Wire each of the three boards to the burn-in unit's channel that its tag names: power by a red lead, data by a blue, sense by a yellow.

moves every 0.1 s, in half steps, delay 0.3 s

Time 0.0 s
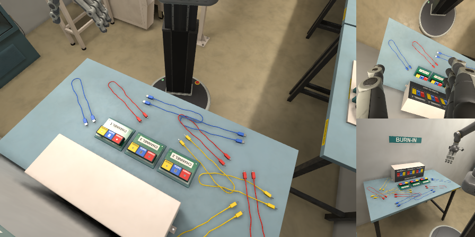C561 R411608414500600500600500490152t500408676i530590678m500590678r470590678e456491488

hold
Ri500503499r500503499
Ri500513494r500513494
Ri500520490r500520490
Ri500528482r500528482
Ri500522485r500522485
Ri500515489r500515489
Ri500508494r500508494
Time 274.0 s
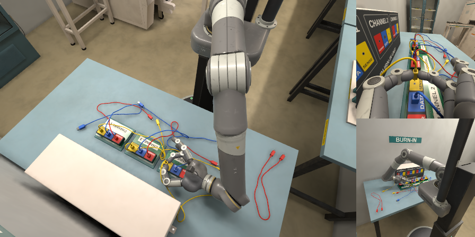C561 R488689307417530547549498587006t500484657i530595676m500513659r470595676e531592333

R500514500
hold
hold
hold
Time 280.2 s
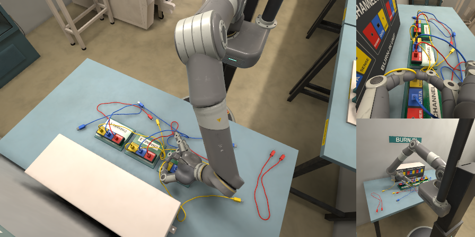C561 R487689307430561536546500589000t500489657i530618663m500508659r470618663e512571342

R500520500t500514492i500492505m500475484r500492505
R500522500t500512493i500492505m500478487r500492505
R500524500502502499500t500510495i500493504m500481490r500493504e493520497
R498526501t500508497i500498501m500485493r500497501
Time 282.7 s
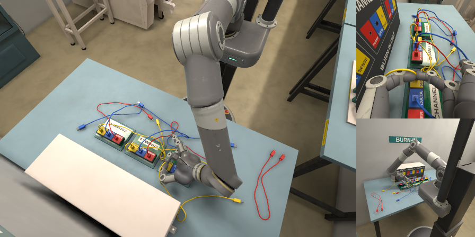C561 R487689307431562536547500588000t500489656i530610668m500508659r470611668e511572342

Rt500489502i500511491m500512501r500511491
Rt500490502m500511502
Rt500493501m500504501
Rt500494501
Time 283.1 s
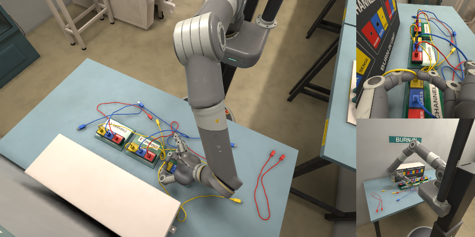C561 R486690307430562537547500588014t500480657i530622659m500518660r470623658e511572342

R503496498t500494501m500501500
R514478492
R523458488495498496500
R524448490481492484500t500498500e470428539
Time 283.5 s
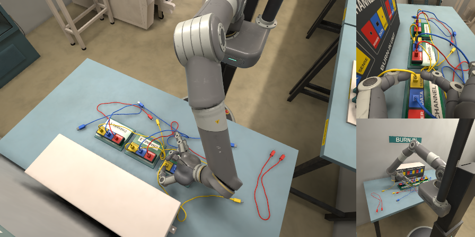C561 R487689307430561537547500588023t500475658i530624657m500521660r470625657e512572342

R519446493466486471500t500499500e436404572
R517448494458484462500t500501500e424398595
R529452490458484462500t500503500e436412595
R554460474474490476500t500504500e480450547
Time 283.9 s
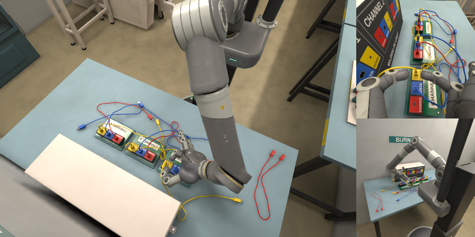C561 R492679304436573523542508591027t500472658i530624657m500522660r470625657e506558350

R571472463492496491500e521486496
R569486463e532504476
R550494474
R522498489
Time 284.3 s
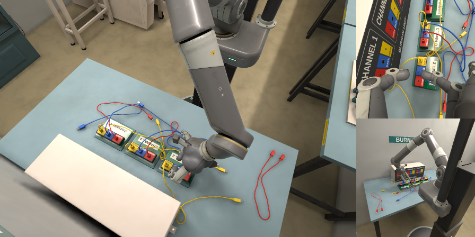C561 R503671299449586503537519591024t500475658i530624657m500522660r470625657e501545361

hold
hold
hold
R516494504501494497500
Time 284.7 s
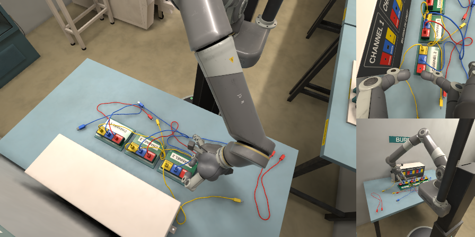C561 R510670295449586503537518591023t500476658i530624657m500522660r470625657e505547357

R536488509504486495500
R555494513510476489500
R572504515514466484500e489506502
R579512518514462484500e489512497
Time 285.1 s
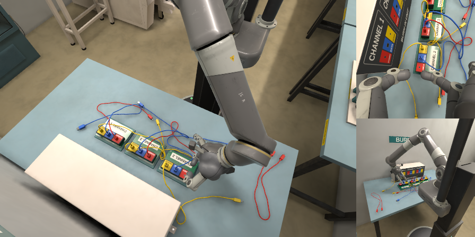C561 R513669296451587502533517593023t500476658i530624657m500522660r470625657e506545358

R586514518512462486500e498514492
R596516519512466488500e510516482
R602518522510470489500e520518476
R602518522508472490500e527520474
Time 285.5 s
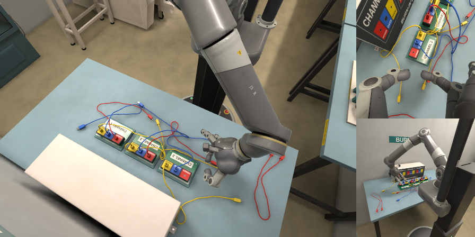C561 R534671300462592498504503600023t500476658i530624657m500522660r470625657e504547358

R600518521508472490500e528524473
R600518521508472490500e527526472
R600518521508470490500e529528471
R600518521507472489500e532528471
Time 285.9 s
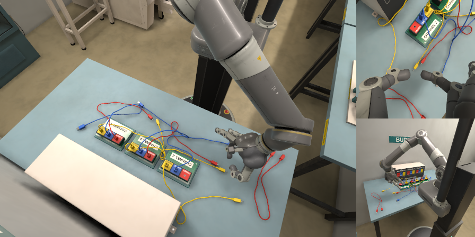C561 R554675304468595497484498599023t500476658i530624657m500522660r470625657e510551352

R602518522507474489500e534532472
R602518522507474489500e534536472
R602518522506474487500e535536474
R600518521507474484500e529540475
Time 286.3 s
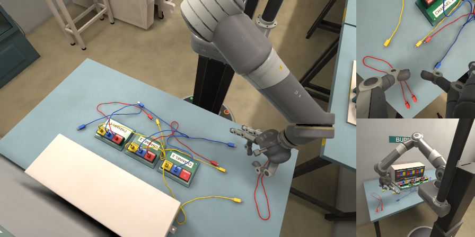C561 R577679309475597497463494593023t500476658i530624657m500522660r470625657e518558345

R597518521507474481500e521546478
R590520518510474478500e506554480
R580522517510474475500e496562482
R564522513511478472500
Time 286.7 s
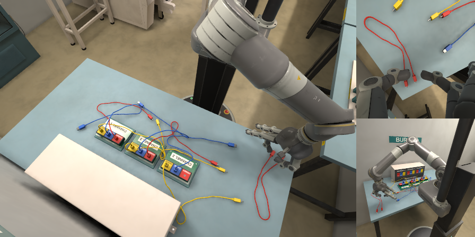C561 R602683314489599499442494581023t500476658i530624657m500522660r470625657e526567339

R546522507510484475500
R525524503507492484500
R508526502
R501516502
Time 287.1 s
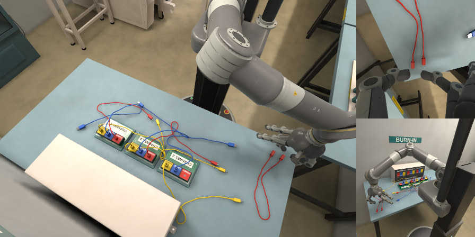C561 R615689317506600507430499571023t500476658i530624657m500522660r470625657e524580336

hold
hold
hold
R500500500500498500500
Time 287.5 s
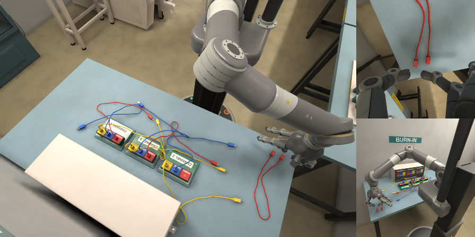C561 R616691317507599507429500571023t500476658i530624657m500522660r470625657e524583335

hold
hold
R491514494506502494500
R484530486513502487500
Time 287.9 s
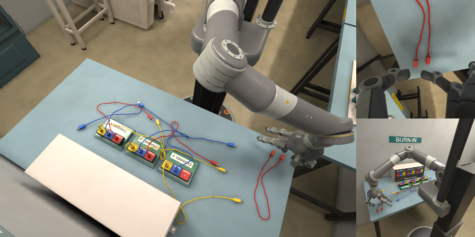C561 R616691317507599507429500570023t500476658i530624657m500522660r470625657e524583335

R479540480524502481500e448582506
R477546481532502476500
R481552484533502473500
R490550492528502476500
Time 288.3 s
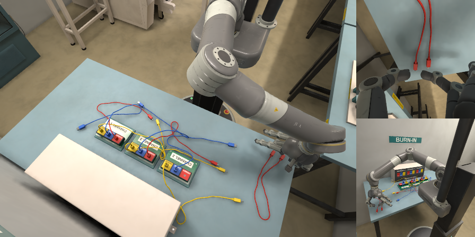C561 R614697315515597517430498571023t500476658i530624657m500522660r470625657e517594336

R511534510516502488500
R527518526505502497500
R528508527500500500500i500498502
R520504521t500503500i500499501m500496500
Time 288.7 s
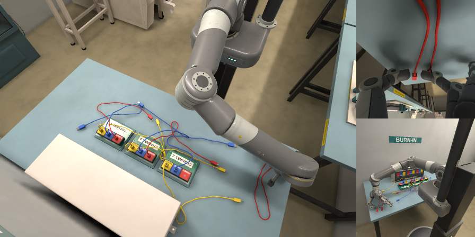C561 R612707314530588536430495571023t500476658i530624657m500522660r470625657e513612338

R509504511t500504500m500495500
Ri500499501m500495500
Rt500503500m500495500
Rt500503500m500495500
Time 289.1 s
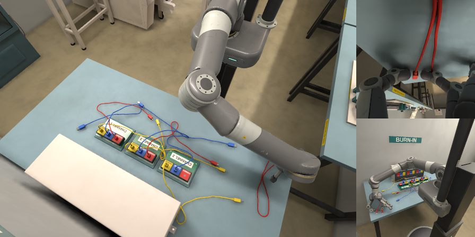C561 R617707318530588537430495571016t500479658i530626655m500518660r470625657e515611337

Rt500503500m500495500
Rt500503500m500495500
Rt500500499i500497503m500498498r500499500
Rt500501499i500494505m500495497r500496504
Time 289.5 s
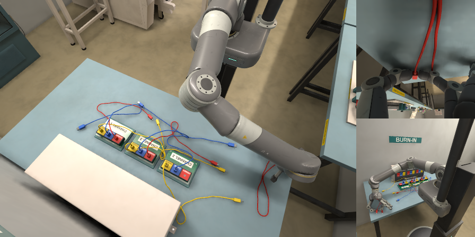C561 R617707318530588537430495571011t500481658i530626655m500515661r470625657e515612337

Ri500493506r500492506
Rt500503499i500493506m500495498r500493506
R501504502i500493506r500493505
R501502502r500492506
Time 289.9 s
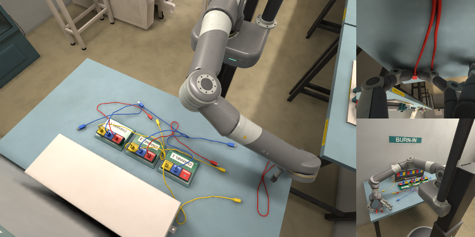C561 R617707318530588537430494571009t500481657i530625656m500514660r470620662e515611337

R501496502i500493506r500495504e490506503
R501490502
R500484500i500492506
R499482498t500502499i500492506
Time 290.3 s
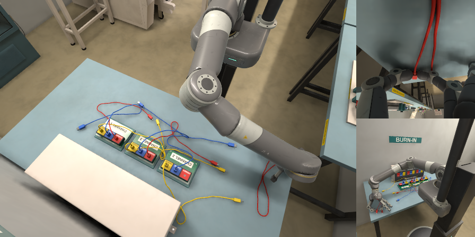C561 R617707318530588537430494571009t500481657i530623658m500513660r470608670e515612337

R500484500t500501500i500492506m500497499r500503497
R500488500i500493505r500505497
R500494500i500494504r500505496
Ri500497502r500506495
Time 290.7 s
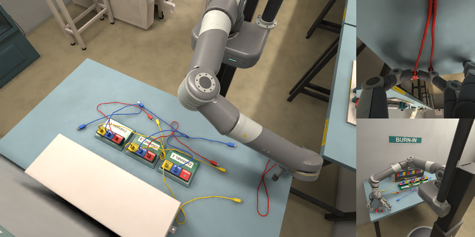C561 R617704318530588536430495571009t500481657i530614665m500514660r470610669e514610337

Rt500502499r500502498
Ri500501500r500498501
R500496500i500501499m500496498r500496503
R500484500t500504498i500498501m500493497r500494504
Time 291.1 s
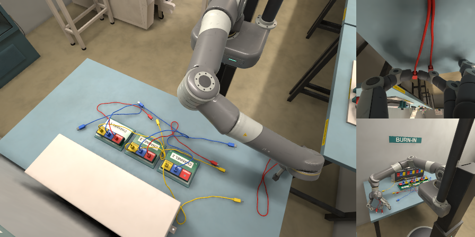C561 R617703318530588536430495571009t500481658i530609669m500514660r470614665e514609337

R498470501t500505497i500495503m500491495r500492505
R487458498495498508500i500492505r500492505
R476452496493494519500t500506497i500492505m500490495r500492505
R470460497488492533500t500507496i500492504m500489494r500493504e544416487
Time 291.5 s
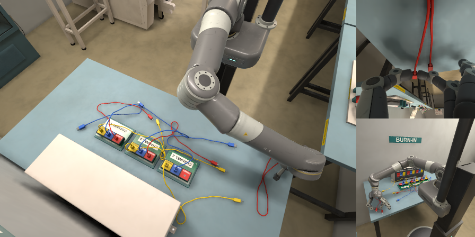C561 R616698318530589536430495571008t500481657i530607670m500513660r470607670e513607337

R465474496482492548500t500509496m500487493e569410486
R458480493481496554500t500510495i500496502m500486492
R450482491482502551500t500510495i500496502m500484491r500497501
R439486488486508546500t500511494m500482489
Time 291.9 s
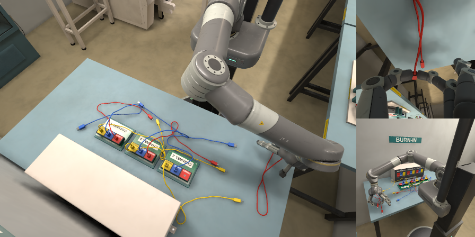C561 R608690317502596526430483569007t500482657i530598675m500512660r470600674e521590335

R431488486487514541500r500497501
R422492484490516534500r500497501e519464507
R415492484492518529500e498474508
R412492483493520523500t500510495i500499500m500484491
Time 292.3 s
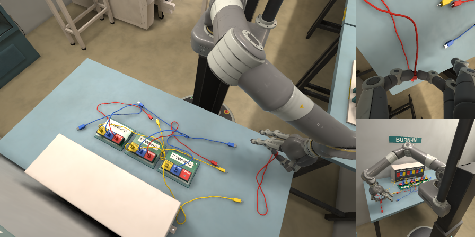C561 R594688314472595517443470576007t500483657i530595676m500512660r470596676e534574336

R413492485493520523500m500483490
R413494485493522523500m500484491
R415492484494522520500t500508496m500486493e488484507
R414492482494524520500m500488494r500499501e485490507
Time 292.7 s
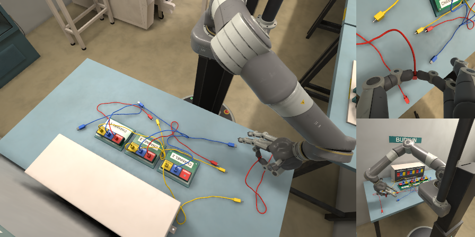C561 R574686311458589517462466586007t500483657i530594677m500512660r470595676e532568338

R414492482491524520500t500505498i500499500m500492496e490488506
R417492483491524520500e490488506
R418492484491524520500i500501500e493492504
R420494483491524524500i500501500e503496501
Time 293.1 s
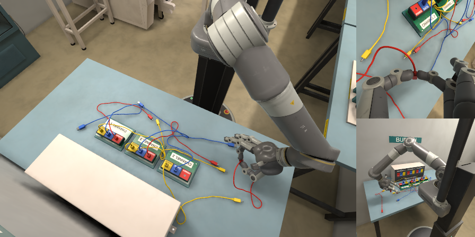C561 R557684307450584520481467592007t500482657i530594676m500513660r470594677e529565340

R425494485489526528500e516504495
R432498485486526532500t500506497m500489495r500501499
R433500487485524537500t500505497m500491495r500500499
R439504488483522541500m500490495
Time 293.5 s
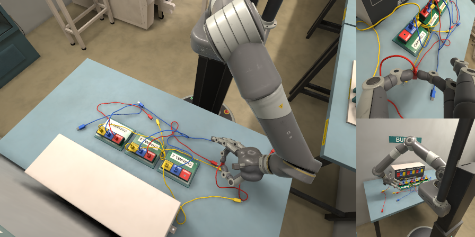C561 R537682303439575526508474596007t500482658i530594676m500513660r470594677e529564340

R444508489481520542500t500507497m500488494
R453514491485516537500t500508496m500487493r500501500
R460520492491510527500t500507497m500489494
R471522494r500500501
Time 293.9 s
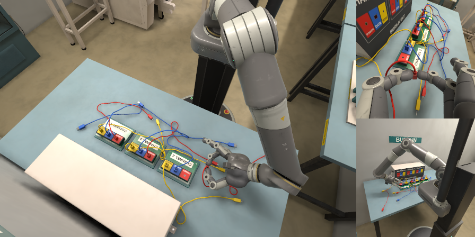C561 R523683301423557529530492595007t500482657i530594676m500513660r470594676e539569337

R482518497498500504500t500505497m500490495e491518496
R491510501r500499500
hold
hold
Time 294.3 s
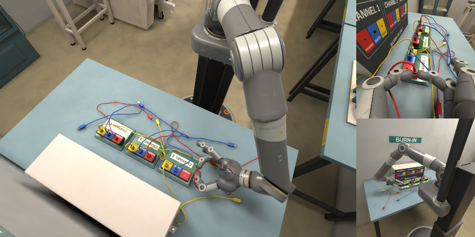C561 R518687300419551530534498594007t500482658i530594676m500513660r470594677e542576335

Rr500501500
hold
hold
hold
